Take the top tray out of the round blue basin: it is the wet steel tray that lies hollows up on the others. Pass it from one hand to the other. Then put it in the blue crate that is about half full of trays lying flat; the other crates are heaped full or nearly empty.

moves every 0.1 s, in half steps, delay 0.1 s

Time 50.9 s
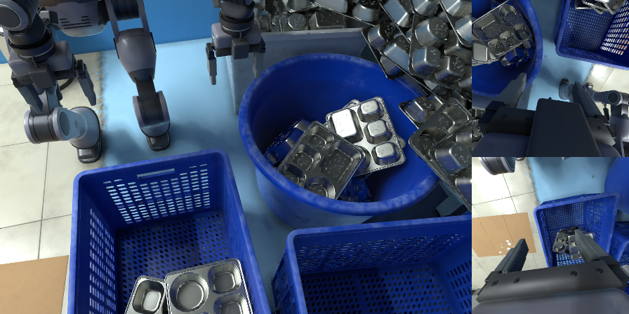C555 R412632373500600500597500524094e341568371 L499638404500600501403500475094e518536456

hold
E494490
E478465
E457432
E440405
E433394
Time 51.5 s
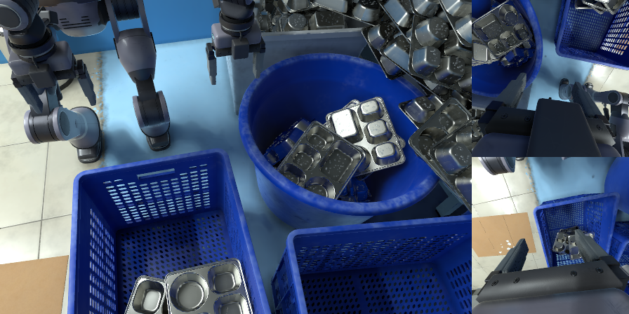C555 R413632373500600500597500524094e341568371 L499638404500600501403500476094e518536456

E439403
E457432
hold
hold
hold
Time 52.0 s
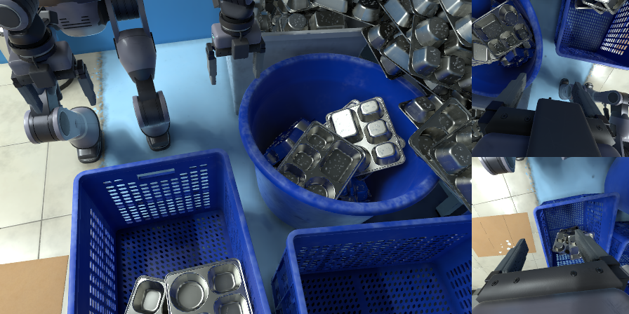C555 R413632373500600500597500524094e341568371 L499638404500600501403500476094e518536456

hold
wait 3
L503500500
L516500501499502499500
L535498500496502496500
L558496502491504492500e507500534
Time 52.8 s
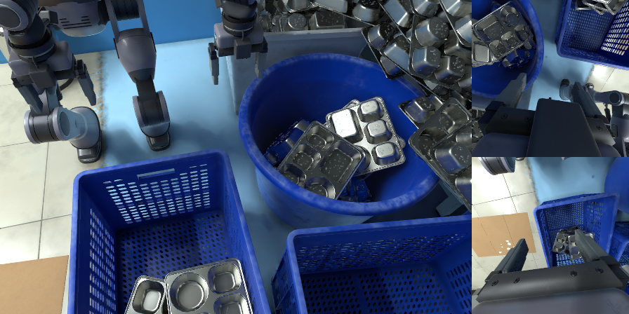C555 R413632373500600500597500524094e341568371 L503637404501600499403501476094e518537459

L577496505490506491500e507500542
L592498512488508489500e508506548
L603504518488512486500e509514558
L607510528488514486500e508522562
L605520537489518485500
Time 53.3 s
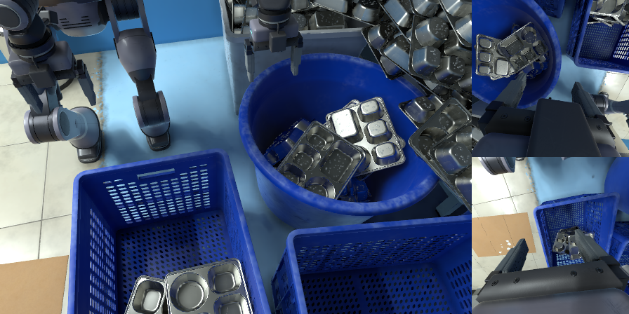C555 R413632373500600500597500524094e341567371 L528638408510599488402509485094e520540472

L595532544492522485500
L583544546495524485500e502554559
L565558544497528486500e499568548
L545570536499534486500e497570538
L525576526501538487500e494574524
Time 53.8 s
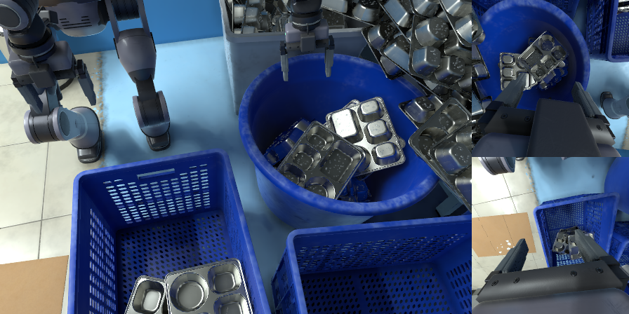C555 R413632373500600500597500524094e341567371 L547651419518596479403520509094e521555486

L509580514502540489500e492574514
L493582499502542491500e492572500
L481574485501544490500e492564488
L474566481502542491500e491556486
L474556476502540491500e491548481
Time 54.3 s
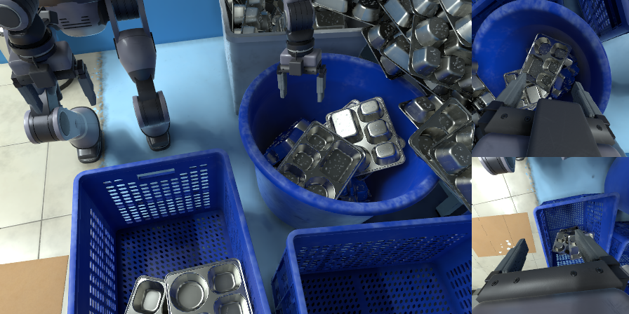C555 R413632373500600500597500524094e341568371 L545672419517595474415528546094e519573486

L475544474501534493500e492540479
L478532477501526493500e494530483
L484524482500520494500e495522487
L490512488500512497500e497512492
L496504496e498504496
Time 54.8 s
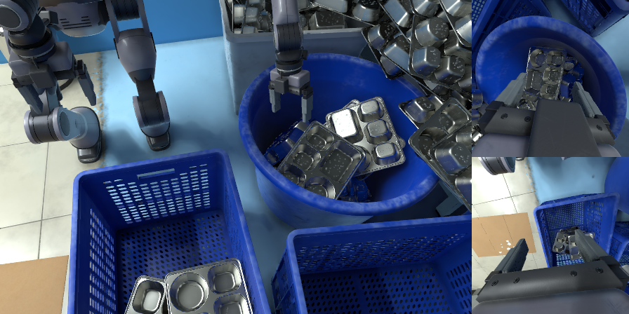C555 R413632373500600500597500524094e341568371 L540680413516594471430532564094e517581482

hold
hold
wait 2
L500504500
R500498500e499504499 L500508500e500508500
Re499508499 L500514500e500514500
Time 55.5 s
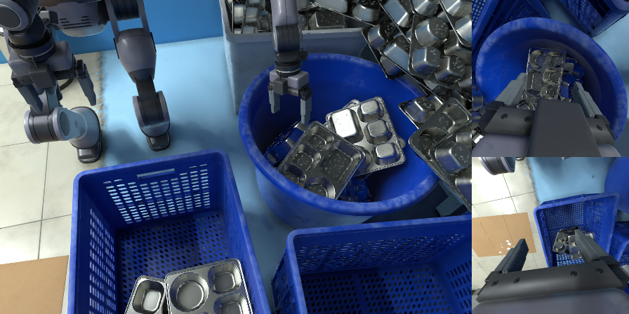C555 R413632373500600500597500524094e341568371 L539680413515594471430531564094e517582482

Re499508499 L501516501e501516501
Re500508497 L500520500e500520500
Re499512499 L500524500e500524500
Re499514499 L501528499e500528500
Re500516497 L500532500e500532500
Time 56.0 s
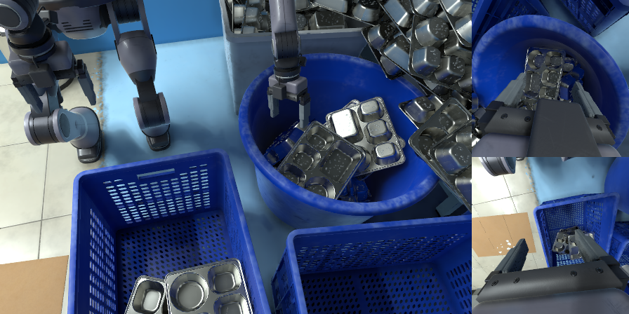C555 R413632373500600500597500524094e341571370 L540686413515594471430531564094e517588482

Re500516497 L500536500e501534501
Re500518497 L500536500e501536501
Re499520499 L500538500e501540501
Re499520499 L500540500e500542500
Re500522500 L500544500e500544500
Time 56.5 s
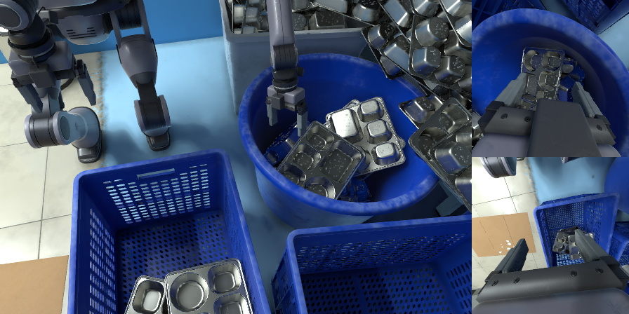C555 R413632373500600500597500524094e341576370 L540696413516594471430531564094e517598482

Re500522500 L500546500e500544500
Re500522500 L500546500e500546500
Re501522501 L500544500e500544500
Re501522501 L500546500e500544500
Re501520501 L500544500e500544500
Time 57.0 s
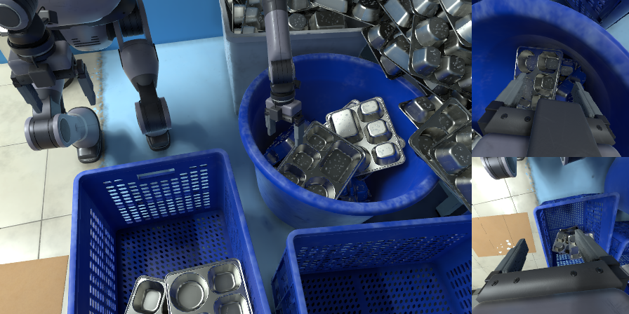C555 R413632373500600500597500524094e341582370 L540708413515594471430531564094e517610482

Re503520503 L500544500e500544500
Re503522503 L500542500e500542500
Re503522503 L500540500e500540500
Re503520503 L500538500e501538501
R500502500e503518503 L500536500e500536500
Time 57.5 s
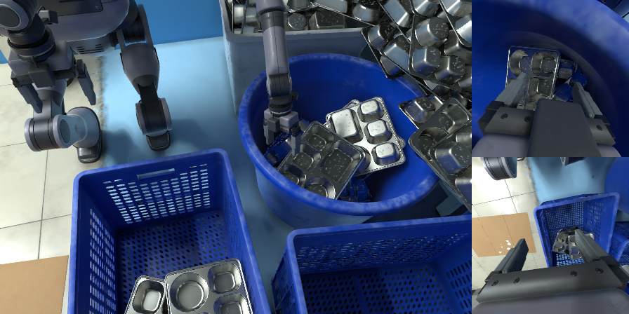C555 R413631373500600500597500524094e342587370 L540720413515594471430531564094e517622482

Re503516503 L500532500e500532500
Re503512503 L500528500e500528500
Re503512503 L499526501e500526500
Re503510503 L500522500e500522500
L500518500e500518500
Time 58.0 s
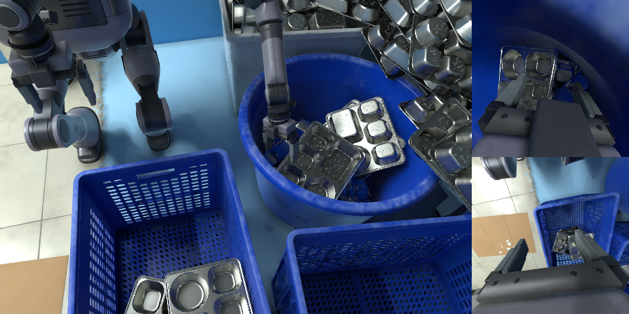C555 R413632373500600500597500524094e342591371 L540728413515594471430531564094e517629482

R500502500 L500514500e500514500
L500508500
L500506500
hold
hold
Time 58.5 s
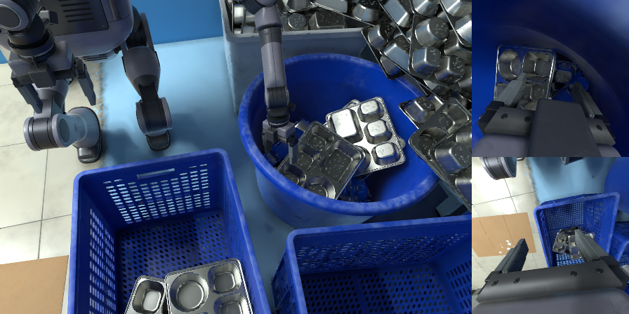C555 R413632373500600500597500524094e342592371 L540730413515594471430531564094e517631482

hold
L501520493497502503460
L501540484497502506460
L501552482497502506460
L503550481496500504500
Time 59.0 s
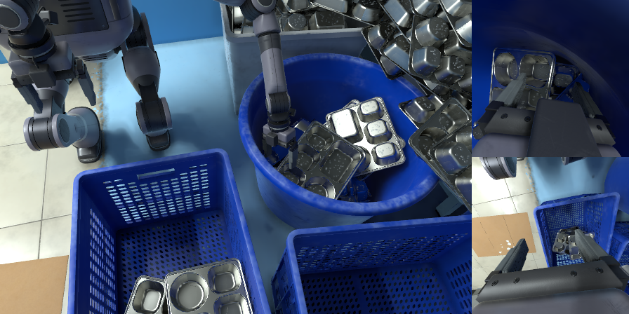C555 R413632373500600500597500524094e342592371 L540737410512594469429530564083e514638479

L504546484497500503463
L505540486
L504534490
L504530490
L503518494
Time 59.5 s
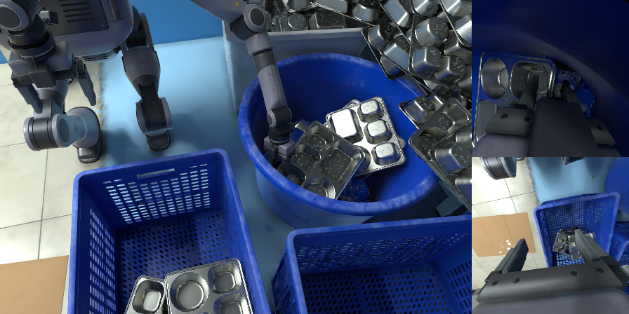C555 R413632373500600500597500524094e342592371 L541747407511594468429530564046e509648472

hold
hold
hold
R500500500500500500460 L500500500500500500460
R500500500500500500460 L500500500500500500460
R500500500500500500460 L500500500500500500460
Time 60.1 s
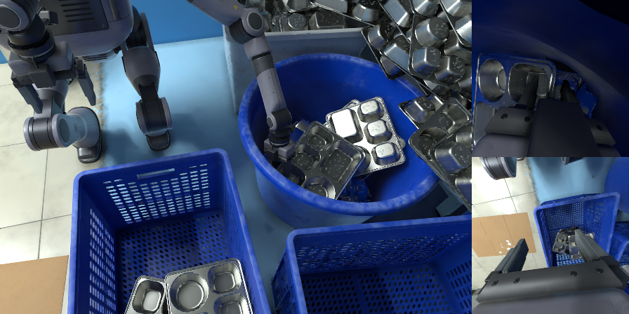C555 R413632373500600500597500524089e342592371 L541748407511594468429530564046e508648471

R500500500500500500460
R500500500500500500478 L500500500500500500462
hold
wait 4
L501498501
L504480504499500501500
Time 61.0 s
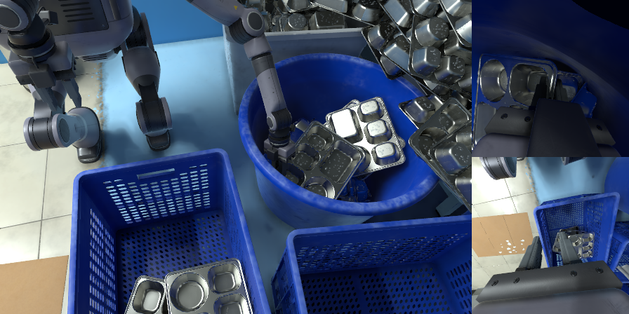C555 R413632373500600500597500524036e342592371 L541748407511594468430530564018e509648471

L512460508
L517442511496500502500
L516438512494500503500
L518434513494500503500
L519434515
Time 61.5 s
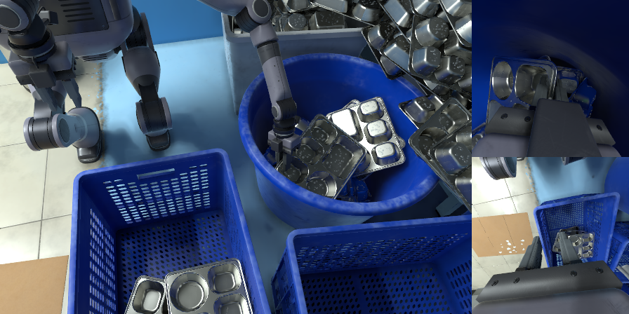C555 R413632373500600500597500524036e342592371 L544736409508593465430530564017e515638479

L519432515496500502500
L519434515494502500500
L519434518494502500500
L521432519494502500500
L521430522
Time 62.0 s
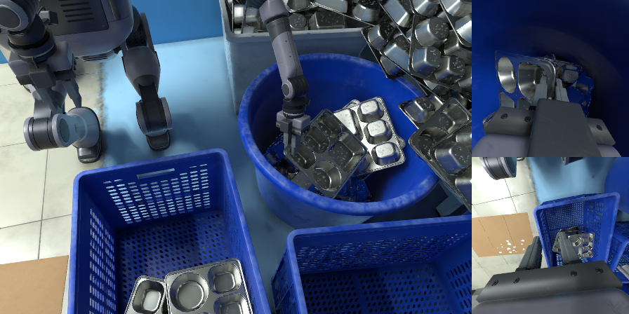C555 R413632373500600500597500524036e342592371 L548719414506592461429531563017e519622486

L521432522497504500500
R503500500504506498500e496492502 L519432523496504502500
R506498500508512494500e493486502 L518430522496502504500
R510494495514520491500 L514424524497502506500
R513494495518526489500 L514418521498504509500
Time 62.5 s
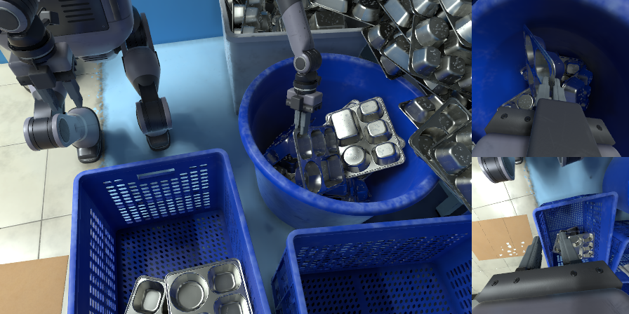C555 R413631373503600504598497518036e341590372 L554700419503591458430532563006e520601488

R515496495519530488500 L511414521500506511500
R517496496519530488500 L508406518502508515500
R515494495519530488500 L503398514505508518500
R515494495519530488500 L503394508505508518500e491470513
R515494492519530488500 L497394503506510517500e492478512
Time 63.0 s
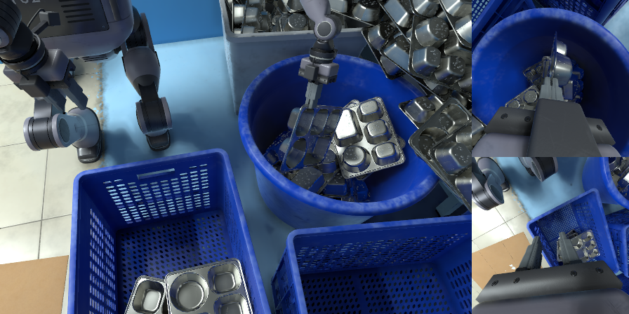C555 R418630372516597519598485489036e339594370 L556676424489591459430522568003e518588491

R517492494519530488500 L493392496503510514500
R517492494521530486500 L484392488502510513500
R517492494521530486500 L481396482502510510500e496492504
R518492492521530486500e487526496 L475396477500510508500e499494499
R517492491519530488500e487526496 L471398473500510508500e498488490
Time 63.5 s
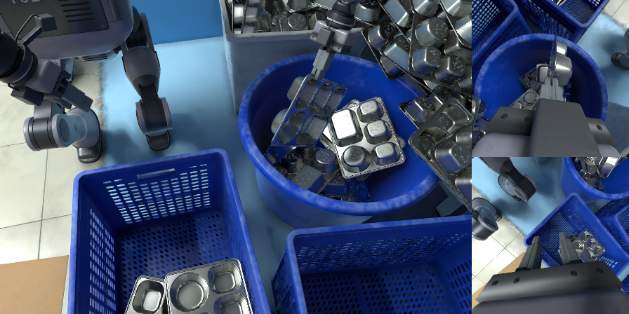C555 R422628370534589530589479459036e336599369 L552648422474590464435511575003e516584492

R517492491519530488500 L460404466500512508500e498482482
R515492492519530488500 L449416461500514508500e496476478
R515492492521530489500 L433432452499516510500e500486476
R517492491521530489500 L421446447499516510500e503494476
R518492492519528488500 L416468444496514510500e501492479
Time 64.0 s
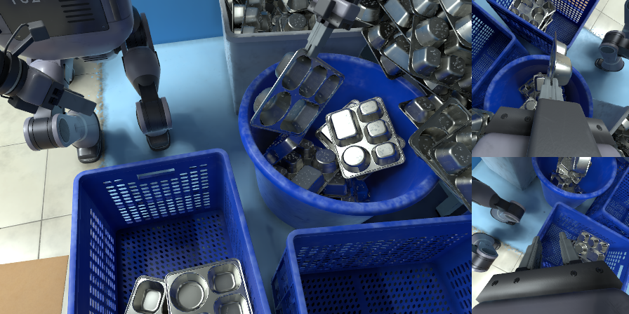C555 R426626367552579533571481432036e332605368 L538626411463588469444505583003e516580486

R515492489521530486500 L410482441498514509500e498486476
R515490489521530486500 L407492441498514509500e503496470
R516492488519530488500 L406498443498516509500
R516492488519530488500 L407500444498514509500e501492460
R515492489519530488500 L406498443499514510500e498488455
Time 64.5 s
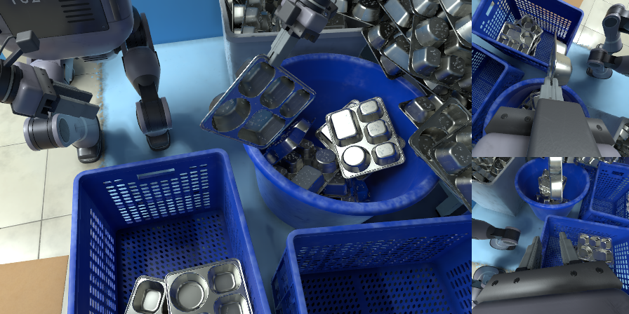C555 R431624365570566529548488413036e327609368 L514623396452584474456503590003e516577477

R515490489519528488500 L407500441499514510500e496492448
R512492490516526488500 L409500443498514509500e498500443
R511494491514520491500 L407500441498514509500e496502439
R507494493510514495500 L410498444498514509500e493502437
R503498497506508497500 L411500446498514509500e486494435
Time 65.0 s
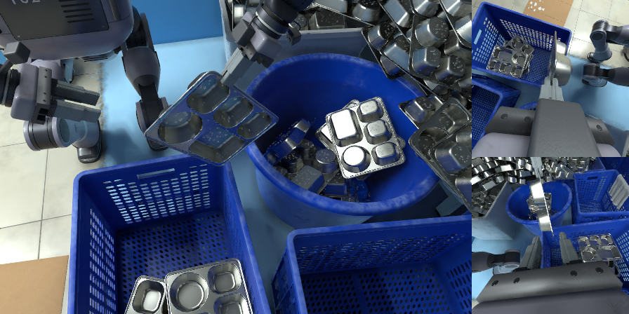C555 R435622362581554521526499403036e323612369 L489623381443580480468500595003e515576462

R500500500 L419498450499512507500e481490439
L436498460499508507500e481488450
L458498472499506504500e486494465
L481498485e494498483
L494498495e498500493
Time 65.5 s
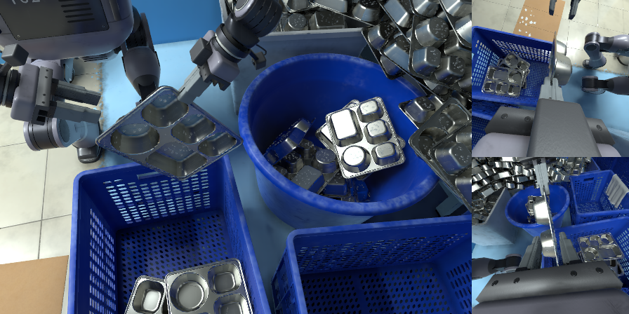C555 R435622362582553520523500403036e323612369 L472623371437577485477500597003e511574450

hold
hold
R514510502500500497500 L501498501500500503500
R527518503500500494500
R534524504498500493500
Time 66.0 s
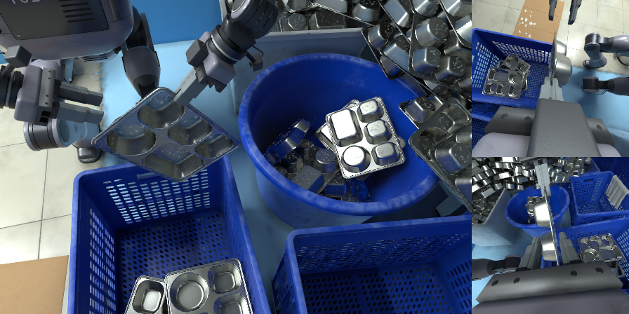C555 R438624362583552520524500403036e325614369 L472623370437576485477500597003e511574450

R534522504498500493500
R531520504
R526516505
R524514506 L500498500
R520512505
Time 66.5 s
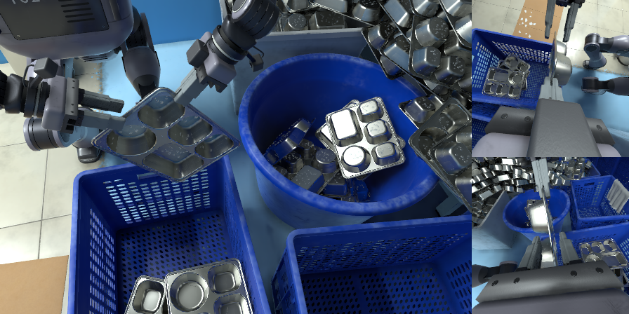C555 R446629363585549520524498403036e331617369 L472623370437576485477500597003e511574450

R513508504
hold
hold
hold
R500498500500500500464
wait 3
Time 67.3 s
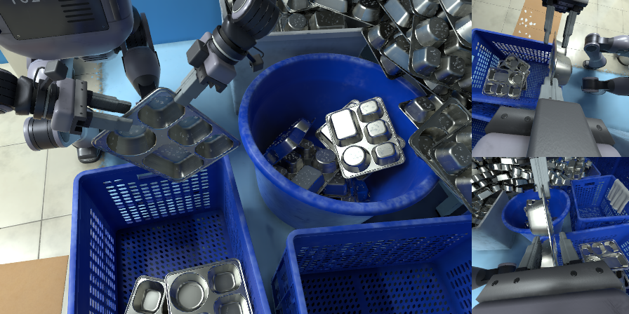C555 R447630364585549520524498403035e332618369 L472623370437576485477500597003e511574450

hold
R499500501
hold
hold
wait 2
R496500499499496504500 L499502499499496504500
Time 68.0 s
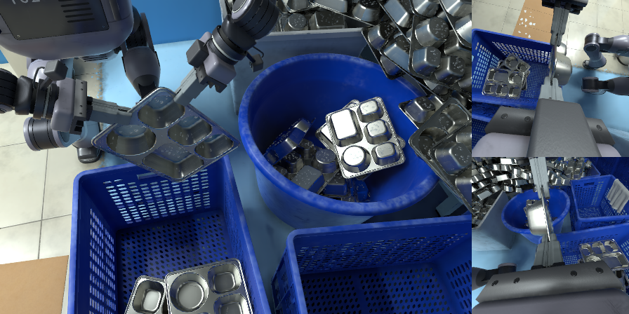C555 R447630364585549519523499403002e332617369 L472623370437576485477500597003e511574450

R490500493495492512500 L493510499496492513500
R484500491492488520500 L486518501494488521500
R481502488491484524500 L483524501491484527500
R481504488491482527500 L480526501493484529500
R481504488491484527500 L477530501491484530500
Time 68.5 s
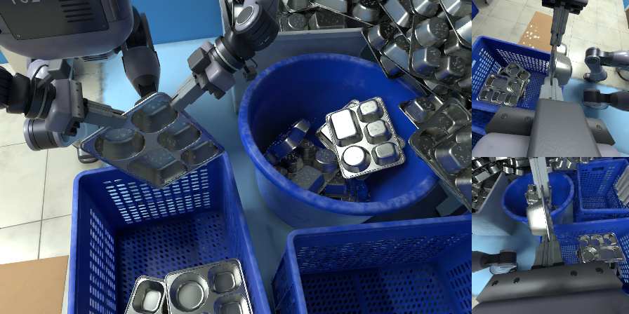C555 R443630361571565525534499406003e338610369 L468629371426562474466500594003e516582456

R483504492491484524500 L479528502493486526500
R486504495492486520500 L482524502494488521500
R490504496495490514500 L487518502496490516500
hold
hold
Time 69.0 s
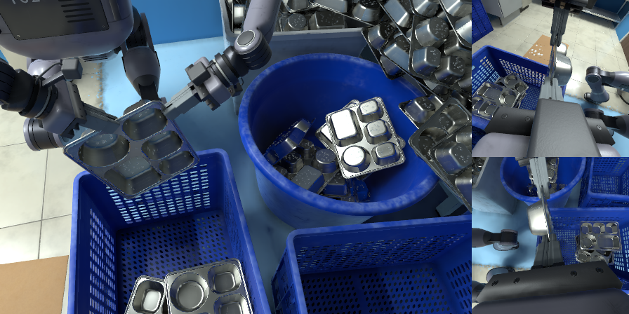C555 R440631359557578527543500410002e344604370 L464634371420547463457499590003e519591460

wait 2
L500500500500500500540
L500500500500500500540
L500500500500500500540
L500500500500500500540
L500500500500500500540
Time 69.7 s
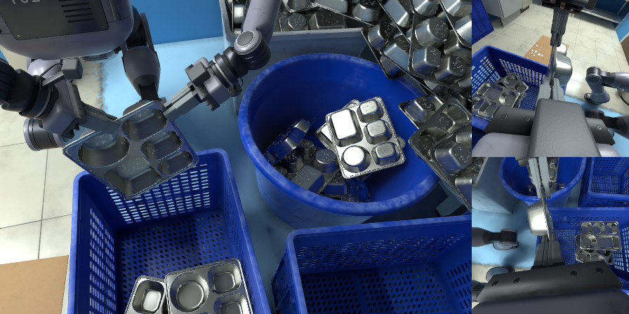C555 R440631359557578527544500410002e344604370 L464634371420548463457499590038e519591460

L500500500501500501540
L500500500501500501537
hold
hold
hold
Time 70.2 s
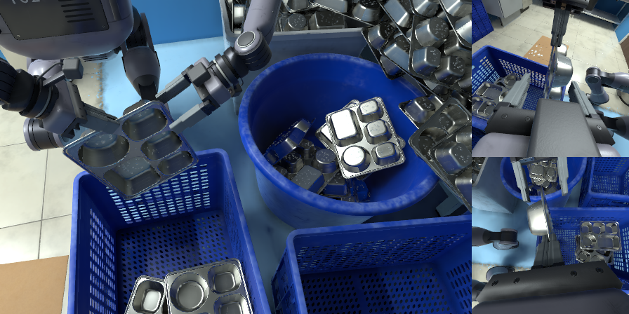C555 R440631359557578527543500410002e344604370 L464634371420547463457498590080e519591460

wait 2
L509494505
L522486512
R496504502499502501500 L543476518
R490518502496508507500 L562468524
R482534505492512514500 L573466527
R473544505488516519500 L573468527
